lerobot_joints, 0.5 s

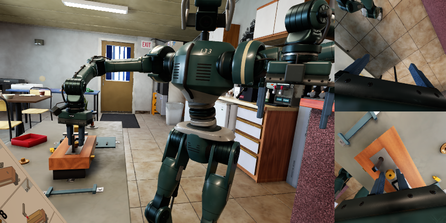R joints 82 51 -101 96 83 -74 -165, 470 -266 106, 0 0 -100, 51 -86 0, 31. L joints 7 101 2 122 104 -92 32, 327 392 301, 0 0 -100, 0 100 0, 110. Torso joints 456. Base. Camera 843 443 373, -78 -60 -17, -61 79 7
{"right_j1.pos": 82.4, "right_j2.pos": 51.4, "right_j3.pos": -101.0, "right_j4.pos": 95.9, "right_j5.pos": 83.4, "right_j6.pos": -73.7, "right_j7.pos": -164.6, "right_grip.pos": 28, "left_j1.pos": 7.0, "left_j2.pos": 101.3, "left_j3.pos": 2.2, "left_j4.pos": 121.9, "left_j5.pos": 104.5, "left_j6.pos": -91.9, "left_j7.pos": 31.6, "left_grip.pos": 100, "t1.pos": 456.1, "forward.pos": 0.0, "left.pos": 0.0, "turn_left.pos": 0.0}

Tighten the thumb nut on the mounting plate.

{"right_j1.pos": 82.3, "right_j2.pos": 51.4, "right_j3.pos": -100.8, "right_j4.pos": 95.9, "right_j5.pos": 83.3, "right_j6.pos": -73.9, "right_j7.pos": -162.1, "right_grip.pos": 0, "left_j1.pos": 7.0, "left_j2.pos": 101.3, "left_j3.pos": 2.2, "left_j4.pos": 121.9, "left_j5.pos": 104.5, "left_j6.pos": -91.9, "left_j7.pos": 31.6, "left_grip.pos": 100, "t1.pos": 456.1, "forward.pos": -0.1, "left.pos": 0.1, "turn_left.pos": 0.0}
